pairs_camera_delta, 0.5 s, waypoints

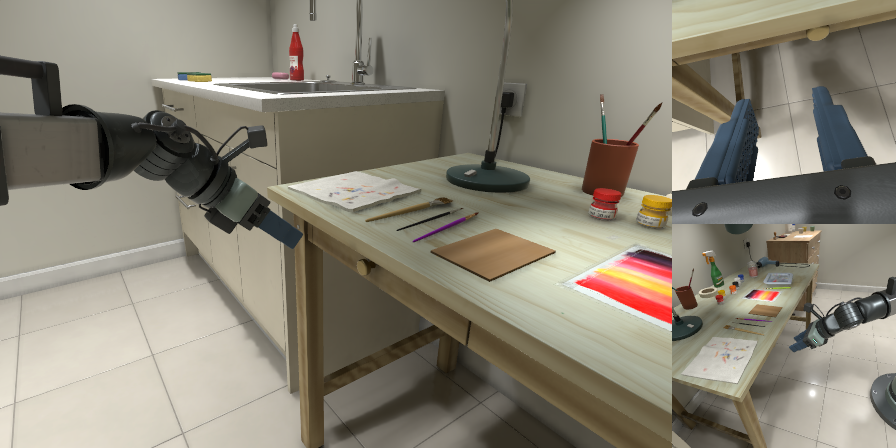R -81 12 631, 63 49 61, 53 30 -79, 44. Camera 345, 1 -93 -37

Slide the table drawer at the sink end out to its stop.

position x=+91 y=+53 z=+33 rotation rx=+7.2 ry=+12.5 rz=-8.3
